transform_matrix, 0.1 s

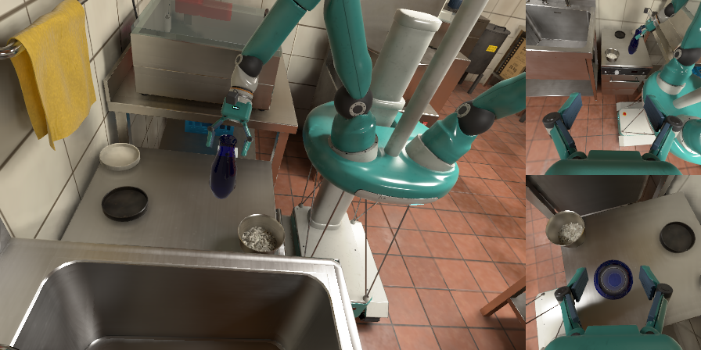R 207 -548 172, 63 -15 -76, -24 -97 0, 80. L 452 79 424, -11 -84 -54, -99 8 8, 96. Camera 898 -574 710, -74 15 -66, 4 98 17
right matrix: 0.742 -0.236 0.627 0.207 -0.181 -0.972 -0.151 -0.548 0.645 -0.001 -0.764 0.172; gripper: 0.080
left matrix: 0.024 -0.994 -0.109 0.452 -0.543 0.078 -0.836 0.079 0.839 0.079 -0.538 0.424; gripper: 0.096

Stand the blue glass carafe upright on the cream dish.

right matrix: 0.742 -0.236 0.628 0.206 -0.181 -0.972 -0.152 -0.549 0.646 -0.001 -0.764 0.172; gripper: 0.040
